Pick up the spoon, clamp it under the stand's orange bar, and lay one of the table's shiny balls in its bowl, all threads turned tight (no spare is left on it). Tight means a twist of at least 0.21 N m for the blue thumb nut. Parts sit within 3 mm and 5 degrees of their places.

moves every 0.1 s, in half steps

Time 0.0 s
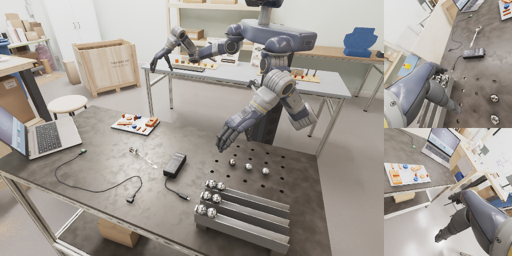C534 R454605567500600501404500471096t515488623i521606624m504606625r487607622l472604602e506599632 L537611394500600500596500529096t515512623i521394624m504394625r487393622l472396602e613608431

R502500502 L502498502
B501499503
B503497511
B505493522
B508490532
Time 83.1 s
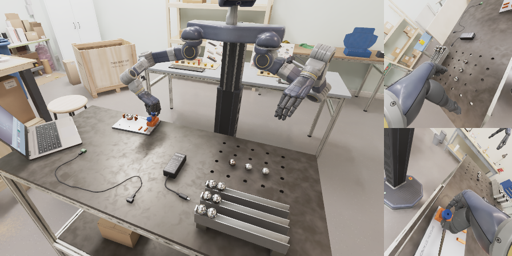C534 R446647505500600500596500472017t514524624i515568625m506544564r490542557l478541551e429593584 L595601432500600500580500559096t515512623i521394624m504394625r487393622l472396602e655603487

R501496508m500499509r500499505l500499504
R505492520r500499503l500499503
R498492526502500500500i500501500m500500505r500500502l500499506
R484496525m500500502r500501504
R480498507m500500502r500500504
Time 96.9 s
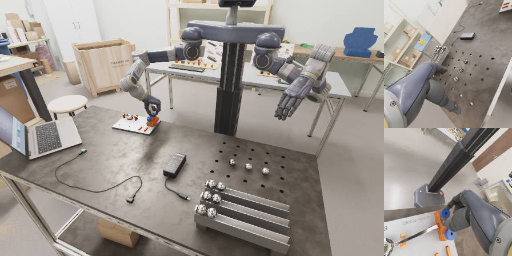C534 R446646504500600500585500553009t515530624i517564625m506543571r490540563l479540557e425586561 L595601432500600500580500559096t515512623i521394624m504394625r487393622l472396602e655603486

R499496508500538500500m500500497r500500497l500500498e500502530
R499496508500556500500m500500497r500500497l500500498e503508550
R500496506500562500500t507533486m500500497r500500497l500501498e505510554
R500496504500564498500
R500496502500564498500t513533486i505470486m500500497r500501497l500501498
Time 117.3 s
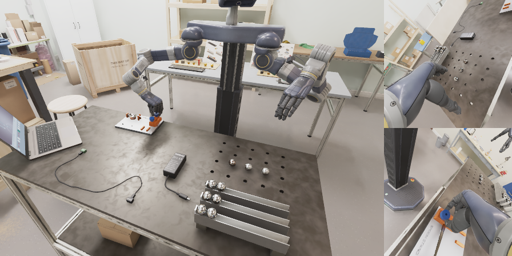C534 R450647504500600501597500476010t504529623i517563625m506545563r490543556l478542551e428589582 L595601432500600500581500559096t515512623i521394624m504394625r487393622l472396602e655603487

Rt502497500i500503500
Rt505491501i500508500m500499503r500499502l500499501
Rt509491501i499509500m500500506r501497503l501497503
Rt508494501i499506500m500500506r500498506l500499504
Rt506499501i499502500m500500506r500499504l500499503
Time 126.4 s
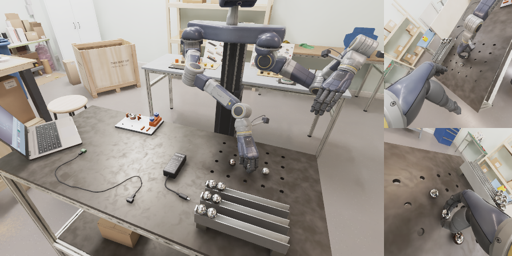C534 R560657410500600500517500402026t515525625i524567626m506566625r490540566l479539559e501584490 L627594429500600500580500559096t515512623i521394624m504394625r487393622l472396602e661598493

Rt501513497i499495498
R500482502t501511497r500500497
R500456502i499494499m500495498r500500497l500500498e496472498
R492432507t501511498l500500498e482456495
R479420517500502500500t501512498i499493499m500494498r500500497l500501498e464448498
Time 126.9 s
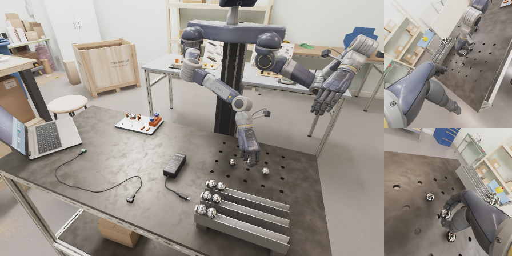C534 R559647411500600500517500401025t515526624i524567626m507566625r490540561l479540555e498578489 L627594429500600500581500559096t515512623i521394624m504394625r487393622l472396602e661598493

R456430529500504500500t501514497i499492498r500500497l500501498
R429456546500506498500t502515496m499493498l500501498
R410480556500508498500r500501497l500501498
R402492562500510500500l500501498e400472530
R400496566500510500500e407468536
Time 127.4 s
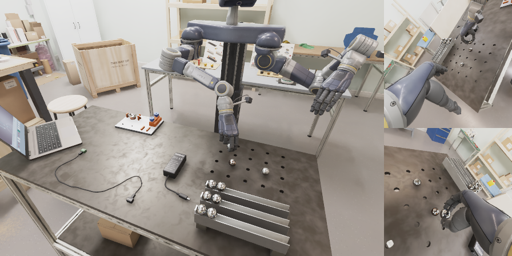C534 R538638424501600499510499400025t515526624i524567626m506566625r490541557l478542552e474568494 L626594429500600500581500559096t515512623i521394624m504394625r487393622l472396602e661598493

R398496566502510500500e409472544
R400498566502510500500t501514496r499501499e413482550
R400498564502510500500e418480557
R398496564502510500500e426480561
R398496564500510500500e425482571
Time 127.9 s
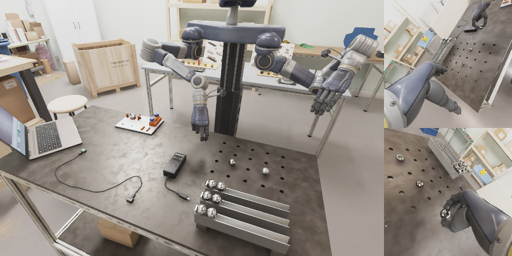C534 R510638441501600499500499400025t515526624i524567626m506565625r490542556l478542551e450561509 L627594429500600500580500559096t515512623i521394624m504394625r487393622l472396602e661598493

R398496564500510500500e431482578
R400498566502508500500e439482582
R400496564502508500500e444480589
R400496564500510500500e452484593
R398498564500510500500e453502603
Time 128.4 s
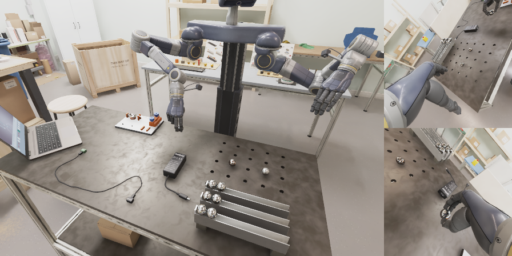C534 R483637458501600499491499400025t515526624i524567626m506565625r490542556l478542551e433556533 L627594429500600500580500559096t515512623i521394624m504394625r487393622l472396602e661598493

R398498564500510500500e454526615
R400496564500510500500e464528620
R400496564500510500500
R400496562500510502500
R400496562500510502500e506476597
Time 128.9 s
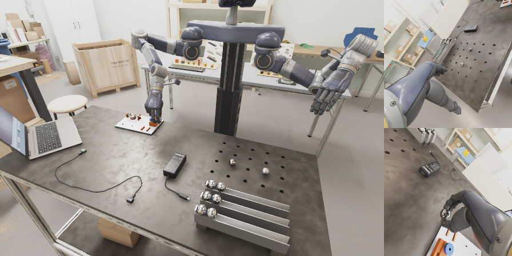C534 R455637475500600499482499402025t515526624i524567626m506565625r490542556l478542551e426559565 L626594429500600500581500559096t515512623i521394624m504394625r487393622l472396602e661598493

R400496564500510500500e512486595
R398496564502510500500
R400496562502510500500
R400498562500510500500
R400498562500510500500e522500564
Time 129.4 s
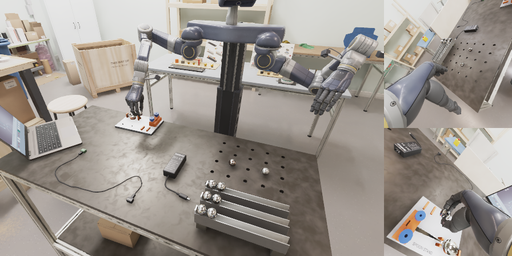C534 R427636492501600500472500404025t515526624i524567626m506565625r490542556l478542551e430556589 L626594429500600500580500559096t515512623i521394624m504394625r487393622l472396602e661598493

R404496562500508502500e521510553
R421504551500508502500e515518545
R444518536e506528526
R469528522500502500500e499526508
R487530509
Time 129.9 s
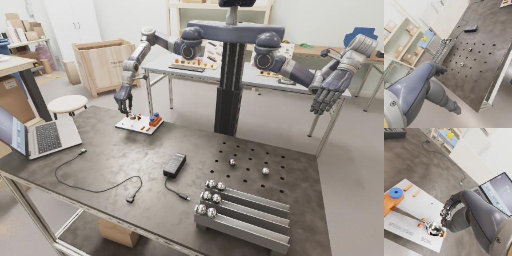C534 R411641502501600499468500405025t515526624i524567626m506565625r490542556l478542551e434562599 L626594429500600500580500559096t515512623i521394624m504394625r487393622l472396602e661598493

R498522504
R500512502
Rt500514497i499492498m500493497r500501499
hold
hold
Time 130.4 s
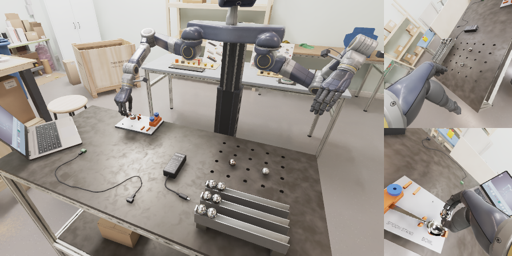C534 R411643502500600499468500405025t514526625i524566626m506565625r490542556l478542551e433564598 L626594429500600500580500559096t515512623i521394624m504394625r487393622l472396602e661598493

hold
hold
hold
R504498500
hold
hold
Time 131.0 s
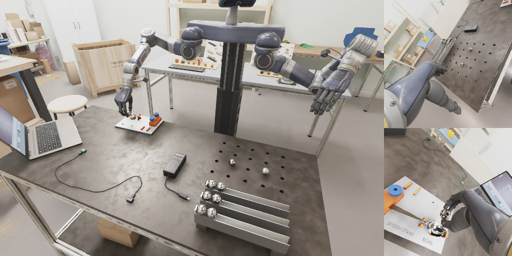C534 R411643501500600499468500405025t514526625i524566626m506565625r490543556l478542551e433564598 L626594429500600500580500559096t515512623i521394624m504394625r487393622l472396602e661598493

hold
R502514502
R502528502
R502526504502502500500
R504514506
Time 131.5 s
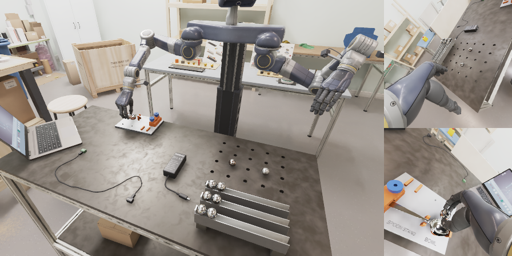C534 R411648502500600500467500406025t514526625i524566626m506565625r490543556l478542551e432566597 L626594429500600500580500559096t515512623i521394624m504394625r487393622l472396602e661598493

R503506510
R505502512
R505500510
R503496508
R500492506e502490502
